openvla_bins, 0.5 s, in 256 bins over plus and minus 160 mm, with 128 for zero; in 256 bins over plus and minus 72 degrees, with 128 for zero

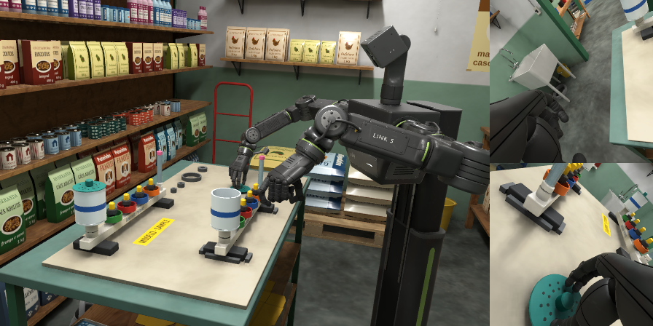R -18 86 1713, -5 96 28, -45 23 -86, 44, tips 12 11 105, 20 67 106, 5 68 106, -8 34 55, -18 33 50. L 75 91 905, -5 96 28, 91 -7 41, 28, tips 13 -11 90, 13 -68 92, 5 -37 62, -9 -34 55, -18 -33 50. Base. Camera 598, 5 -96 -28

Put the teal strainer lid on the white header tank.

128 128 128 128 128 128 119 128 128 128 128 126 128 128 128 128 128 127 128 128 127 128 128 128 128 128 128 128 91 128 128 128 128 128 128 128 128 128 128 128 128 128 128 128 128 128 128
